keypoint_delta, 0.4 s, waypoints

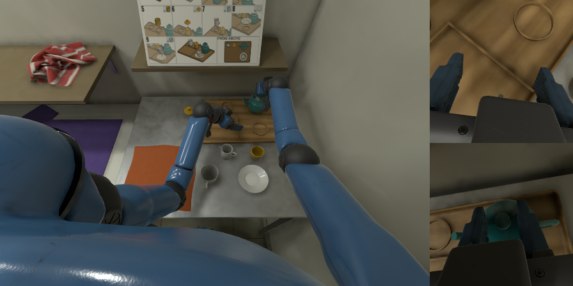R 233 597 702, -2 69 73, 100 1 2, 36. L 89 641 534, 60 71 37, 53 0 -85, 86. Base. Head 19 57. Camera 738, 0 84 54, 100 0 0

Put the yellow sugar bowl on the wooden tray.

R500492463503503498503503496 L514502461495506496497505497 B500500500 E499500
